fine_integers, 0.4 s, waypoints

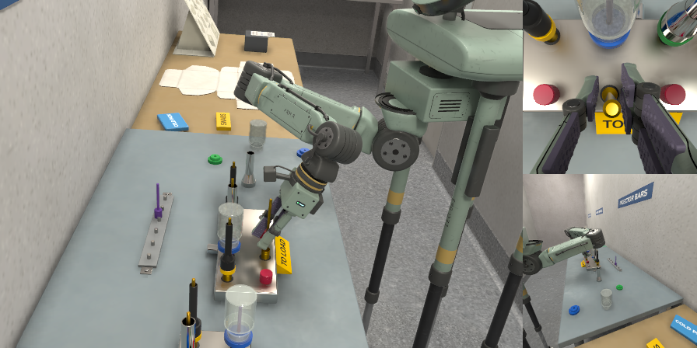R 603 218 78, 46 -12 -88, -24 -97 0, 22. Base. Camera 883 1099 715, -25 -85 -47, -97 24 7
60276,21820,7828,29673,-3589,7426,2196,0,0,0

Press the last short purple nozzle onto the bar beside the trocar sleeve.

61694,21015,18301,29217,-5064,7205,2200,2,1,0
